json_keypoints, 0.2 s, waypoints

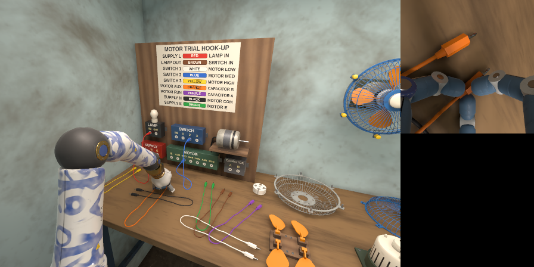R 570 113 6, 54 7 -84, 54 -80 28, 9, tips 0 -12 133, 12 7 133, -11 7 133. Base. Camera -66 -306 547, 88 35 -33, 37 -93 2
{"arm": {"points": [505.7, 104.6, 106.7, 562.6, 125.1, 2.0, 578.3, 101.7, 10.1], "thumb": [0.0, -11.6, 132.8], "index": [12.1, 6.5, 132.7], "middle": [-10.7, 6.5, 133.3]}, "base": [0.0, 0.0, 0.000]}

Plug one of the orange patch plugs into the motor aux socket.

{"arm": {"points": [506.1, 104.9, 105.7, 565.0, 121.5, 2.0, 575.8, 105.5, 7.5], "thumb": [0.0, -8.6, 130.8], "index": [6.1, 3.7, 129.0], "middle": [-5.7, 3.6, 128.7]}, "base": [0.2, 0.0, 0.000]}
